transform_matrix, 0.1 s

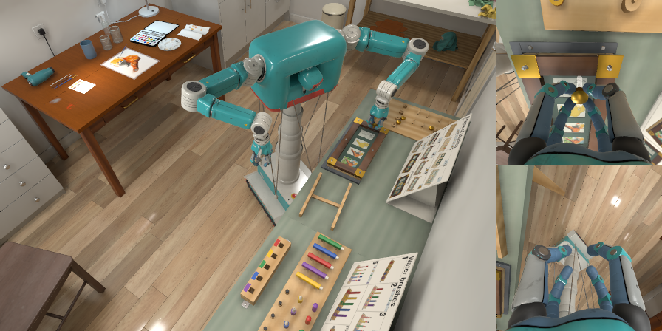R 362 -393 161, 0 -1 -100, -99 -12 0, 36, tips 0 -24 123, 25 0 123, 0 25 123, -25 0 123. L 371 243 77, 0 0 -100, 28 96 0, 19, tips 0 17 123, 16 0 123, 0 -16 123, -17 0 123. Base. Camera 1182 -839 1246, -58 27 -77, 46 88 -4
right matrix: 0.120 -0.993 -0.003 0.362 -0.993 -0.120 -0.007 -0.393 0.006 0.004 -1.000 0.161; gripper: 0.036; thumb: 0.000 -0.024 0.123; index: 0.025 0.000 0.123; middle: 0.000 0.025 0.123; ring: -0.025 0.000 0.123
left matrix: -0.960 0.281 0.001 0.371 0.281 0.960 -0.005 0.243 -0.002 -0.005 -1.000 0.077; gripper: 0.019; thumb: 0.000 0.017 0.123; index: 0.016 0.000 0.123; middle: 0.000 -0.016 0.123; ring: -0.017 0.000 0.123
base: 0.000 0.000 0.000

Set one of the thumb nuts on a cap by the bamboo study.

right matrix: 0.120 -0.993 -0.003 0.362 -0.993 -0.120 -0.006 -0.393 0.006 0.004 -1.000 0.161; thumb: 0.000 -0.024 0.122
left matrix: -0.955 0.296 -0.002 0.383 0.296 0.955 -0.004 0.193 0.000 -0.004 -1.000 0.076; gripper: 0.005; thumb: 0.000 0.005 0.118; index: 0.000 0.000 0.114; middle: 0.000 0.001 0.114; ring: 0.000 0.000 0.115
